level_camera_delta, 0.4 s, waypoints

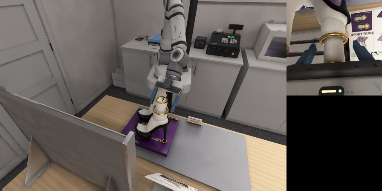R 76 430 509, -36 76 -54, 86 5 -51, 90. Base. Camera 702, -1 59 81, 100 2 0

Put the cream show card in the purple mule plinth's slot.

R550480522500521500500
